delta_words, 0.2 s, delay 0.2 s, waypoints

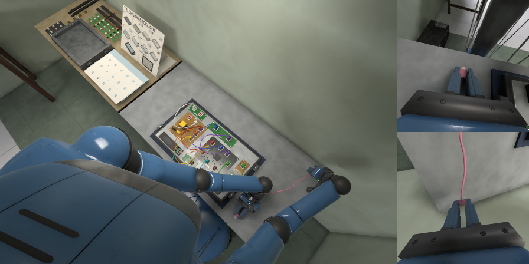R 516 1063 224, 1 90 43, -73 -29 62, 17. L 140 1137 29, -50 67 -55, -74 0 67, 17. Base. Camera 1155, -5 92 39, 100 6 0

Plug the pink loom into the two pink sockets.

R right 27 up 3 near 11 tipaway 1 cw 9 tipleft 3 close 17 L right 17 up 25 away 15 tipaway 0 close 17 B500500500
